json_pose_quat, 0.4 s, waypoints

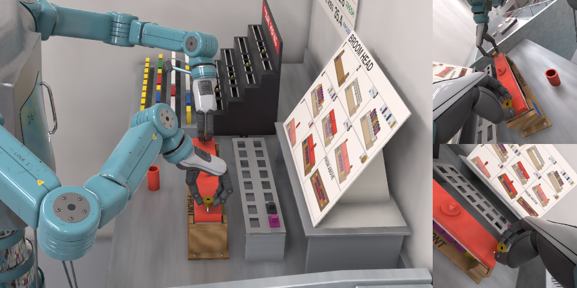R 508 -159 135, 0 0 -100, 100 5 0, 18, tips 15 31 124, 24 64 125, 7 63 125. L 508 130 127, 0 0 -100, -17 99 0, 18, tips 16 -31 124, 24 -63 125, 7 -64 124. Base. Camera 460 -1185 899, 5 85 -52, 100 -5 2
{"right": {"position": [0.508, -0.159, 0.135], "rotation": [0.002, 0.689, 0.725, -0.001], "gripper": 0.018, "thumb": [0.015, 0.031, 0.124], "index": [0.024, 0.064, 0.125], "middle": [0.007, 0.063, 0.125]}, "left": {"position": [0.508, 0.130, 0.127], "rotation": [0.000, 0.086, -0.996, 0.002], "gripper": 0.018, "thumb": [0.016, -0.031, 0.124], "index": [0.024, -0.063, 0.125], "middle": [0.007, -0.064, 0.124]}, "base": [0.000, 0.000, 0.000]}

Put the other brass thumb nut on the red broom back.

{"right": {"position": [0.508, -0.160, 0.127], "gripper": 0.003, "thumb": [0.016, 0.039, 0.122], "index": [0.023, 0.059, 0.124], "middle": [0.007, 0.059, 0.123]}, "left": {"position": [0.508, 0.128, 0.128], "rotation": [0.000, 0.077, -0.997, 0.002], "gripper": 0.003, "thumb": [0.016, -0.043, 0.121], "index": [0.023, -0.057, 0.123], "middle": [0.007, -0.058, 0.122]}}
